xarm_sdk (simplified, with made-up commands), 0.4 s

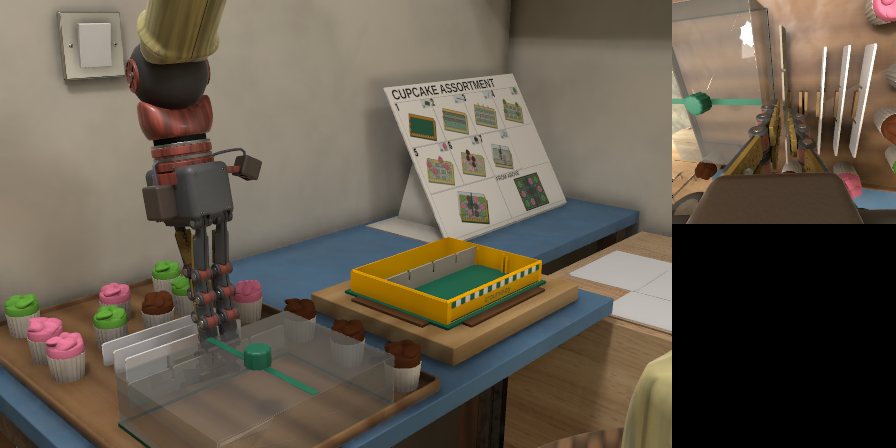R 525 -401 61, -18 8 -98, 89 -41 -19, 10. Camera 125 243 393, 35 -89 -28, -93 -36 0
arm.set_servo_cartesian([524.9, -401.2, 60.9, -168.8, 0.1, 65.6])
arm.set_gripper_position(64)

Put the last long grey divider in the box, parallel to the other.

arm.set_servo_cartesian([523.7, -401.1, 43.8, -168.9, 0.1, 65.6])
